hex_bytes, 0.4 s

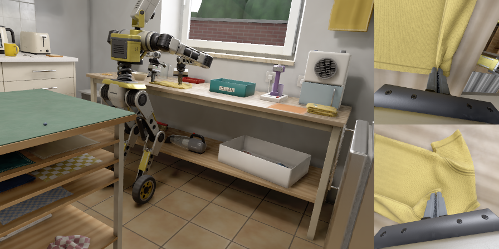R -31 312 2234, 0 92 38, 100 0 0, 3. L -256 317 2305, -9 98 -15, -52 -17 -84, 2. Base. Camera 1121, 2 28 96, 100 -8 0

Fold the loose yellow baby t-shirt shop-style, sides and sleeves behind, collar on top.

80080080080A8017E7FDD8007F683F81E804801FF9800800800
